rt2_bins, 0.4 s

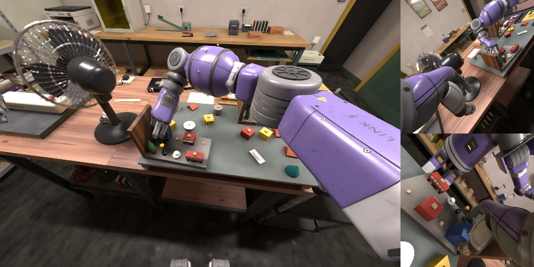R 471 134 117, 7 38 -92, -98 20 1, 52, tips 14 13 124, 24 80 125, 6 80 125, -10 42 61. L 331 431 283, 0 0 -100, -87 49 0, 29, tips 15 -24 124, 24 -68 125, 6 -70 125, -10 -40 66. Base. Head 0 49. Camera 140 0 467, 66 0 -75, 0 -100 0

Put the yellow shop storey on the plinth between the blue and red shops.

0 129 120 145 127 128 125 124 129 130 128 128 127 128 128 127 128 128 127 131 128 128 128 128 128 128 177 128 128 128 128 128 128 128 128 128 128 128 128 128 128 128 128 128
